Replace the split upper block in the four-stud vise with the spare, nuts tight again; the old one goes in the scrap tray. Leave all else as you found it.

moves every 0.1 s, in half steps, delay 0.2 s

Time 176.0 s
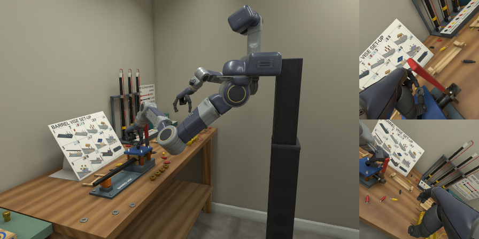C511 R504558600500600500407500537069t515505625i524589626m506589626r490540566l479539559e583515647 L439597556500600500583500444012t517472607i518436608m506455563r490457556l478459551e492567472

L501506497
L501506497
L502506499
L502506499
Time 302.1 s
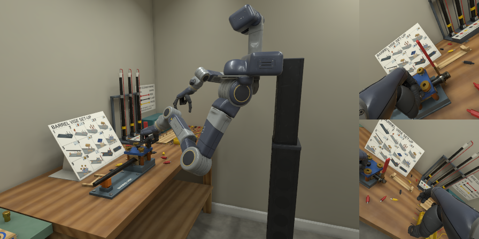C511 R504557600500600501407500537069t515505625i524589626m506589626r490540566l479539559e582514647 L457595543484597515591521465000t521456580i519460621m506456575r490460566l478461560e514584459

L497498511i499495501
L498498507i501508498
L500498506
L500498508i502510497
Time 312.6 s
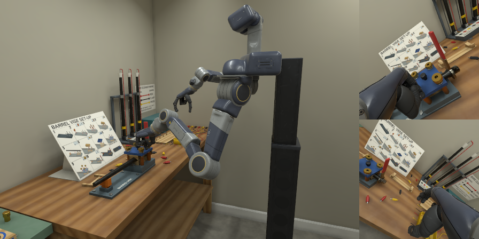C511 R504557600500600500407500537069t515505625i524589626m506589626r490540566l479539559e582514647 L454595534483597517590522463000t521456580i519464619m506456575r490460566l478461560e522586454

L503500501i499492503
L513498494i499494503
L520496490i499494503
L518490492i499496501
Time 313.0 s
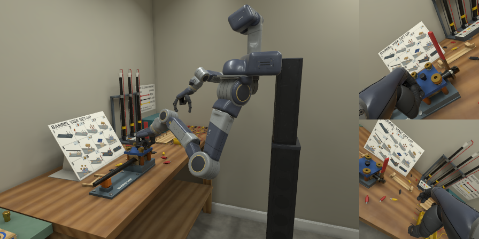C511 R504558600500600500407500537069t515505625i524589626m506589626r490540566l479539559e583514647 L454595534484597517590522463000t521456580i519460621m506456575r490460566l478461560e522586455

L511482496i499497501
L502470499i499499500
L494462500501498496500
L479472498505488482500i500501500
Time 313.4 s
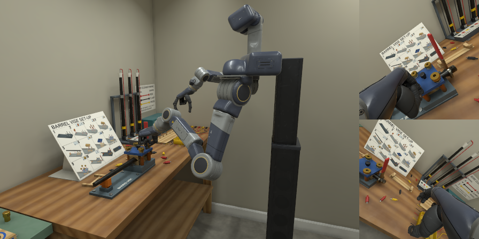C511 R504557600500600500407500537069t515505625i524589626m506589626r490540566l479539559e583514647 L457593533483597517590522464000t521456580i517452624m506456575r490460566l478461560e524587455

L467486496509478470500i500501500
L468494498509480470500
L477496499505486477500i500501500
L489498497503492489500
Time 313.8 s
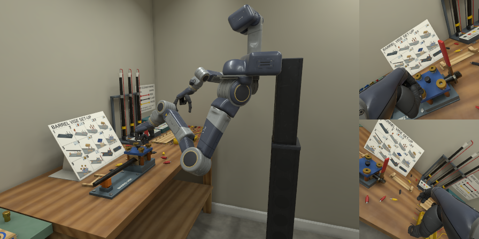C511 R504557600500600500407500537069t515505625i524589626m506589626r490540566l479539559e583514647 L453587533494598519595511472000t521456580i517452625m506456575r490460566l478461560e512582457

hold
hold
hold
L502498499500500500500
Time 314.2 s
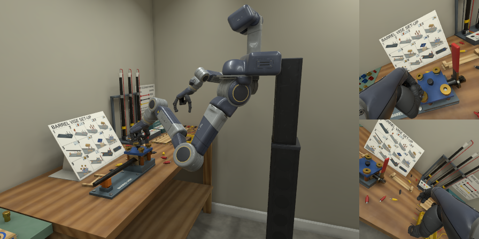C511 R504557600500600500407500537069t515505625i524589626m506589626r490540566l479539559e583514647 L450587533504598522598501479000t521456580i517453624m506456575r490460566l478461560e508579458

hold
Lt500500502i499496501
L501500497t499501515i498482504
Lt497517537i497461504
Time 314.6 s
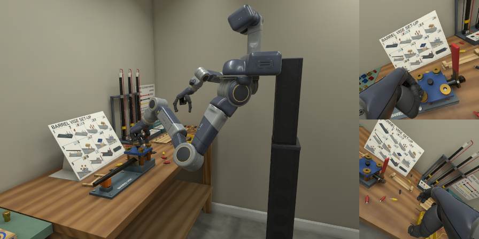C511 R504557600500600500407500537069t515505625i524589626m506589626r490540566l479539559e583514647 L450587533503598522598501479000t521456580i517453624m506456575r490460566l478461560e507579458

Lt495545541i498450500
Lt496551526i500458496l501500500
Lt497539506
Lt499518497
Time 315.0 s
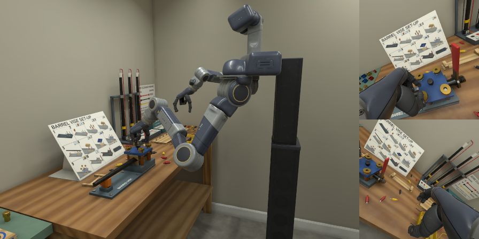C511 R504557600500600500407500537069t515505625i524589626m506589626r490540566l479539559e583514647 L450587533503598522598501479020t518472617i515418629m506456575r490460566l478461560e508579458

Li500497499
hold
Lt500497501i500502501
L501500497504496499500t500485502i500510502
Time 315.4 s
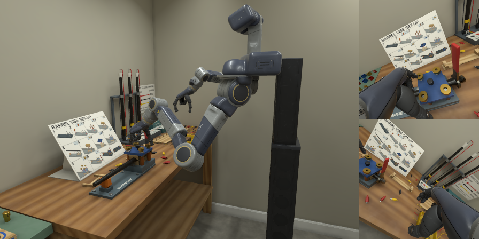C511 R504557600500600500407500537069t515505625i524589626m506589626r490540566l479539559e583514647 L450587533503598522598501479071t515511623i515395624m506456575r490460566l478461560e508579458

L501504497508488500500t500484499i500511502
L503506497510484499500t500487496i500513498e516512499
L503506497512484498500t500491490i500510493
L503506497512484498500t501489484i500511486
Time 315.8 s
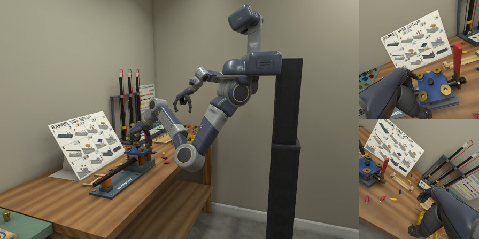C511 R504557600500600500407500537069t515505625i524589626m506589626r490540566l479539559e583514647 L450587533503597525599501483054t515499625i515404626m506456575r490460566l478461560e509580459

L503508495512484498500t500492488i500511484
L503508495510486499500t500495492i500504492
L503508497508488500500t500497497i501503495
L501508497508488500500t500499500i500501500m500500499
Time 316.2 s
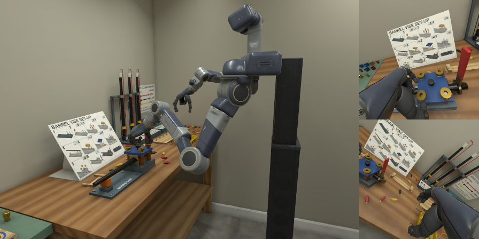C511 R504557600500600500407500537069t515505625i524589626m506589626r490540566l479539559e583514647 L450589533501594534600501495032t516485609i515420612m506456575r490460566l478461560e514583459

L501510497508488500500t500499500i500500499
L503512497506494500500t500497499i500501500
L504512499t500499499i500499499
L502514499t500498499i500501500
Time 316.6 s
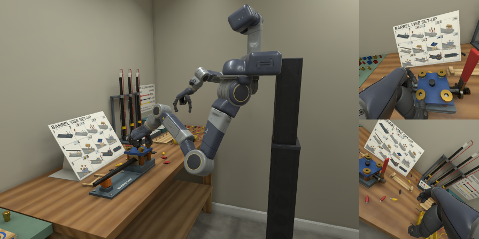C511 R504557600500600500407500537069t515505625i524589626m506589626r490540566l479539559e583514647 L450591533499592539600500504029t516483607i516423608m506456574r490460566l478461560e518586460

L499514498t500501500i500501500
L501512497
L502512499
L502510499
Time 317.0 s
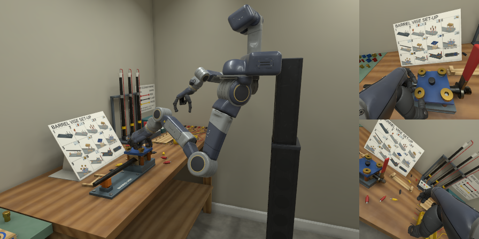C511 R504557600500600500407500537069t515505625i524589626m506589626r490540566l479539559e583514647 L450594533498591541600500505027t516481606i516423608m506456574r490460566l478461560e521588460

L501508497
L501508497
L502506499
L502504499
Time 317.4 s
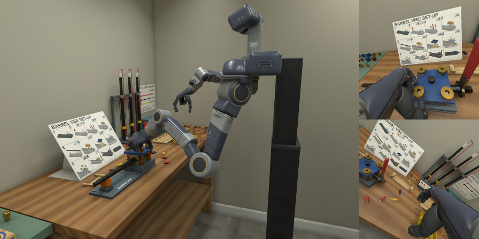C511 R504557600500600500407500537069t515505625i524589626m506589626r490540566l479539559e583514647 L450596533498591541600500505028t516482606i516424608m506456574r490460566l478461560e523588461

hold
hold
Lm500500501
hold
